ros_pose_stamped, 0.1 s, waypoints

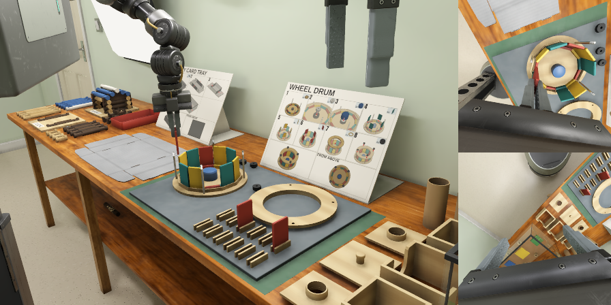R 540 -284 471, 0 0 -100, 0 100 0, 110. L 297 463 180, 0 1 -100, 100 4 0, 5. Base. Camera 358 -732 552, 7 93 -35, 99 -10 -6
right_pose: {position: {x: 0.5398, y: -0.2845, z: 0.4715}, orientation: {x: 0.000, y: -1.000, z: 0.000, w: 0.000}}
right_gripper: {position: 0.1100}
left_pose: {position: {x: 0.2968, y: 0.4633, z: 0.1803}, orientation: {x: -0.692, y: -0.721, z: -0.003, w: 0.001}}
left_gripper: {position: 0.0047}
base: {forward: 0.0000, left: 0.0000, turn_left: 0.000}

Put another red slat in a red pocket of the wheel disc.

right_pose: {position: {x: 0.5396, y: -0.2846, z: 0.4712}, orientation: {x: 0.000, y: -1.000, z: 0.000, w: 0.000}}
left_pose: {position: {x: 0.2977, y: 0.4630, z: 0.1806}, orientation: {x: -0.696, y: -0.718, z: -0.002, w: -0.002}}
left_gripper: {position: 0.0000}
base: {forward: 0.0006, left: 0.0000, turn_left: 0.000}
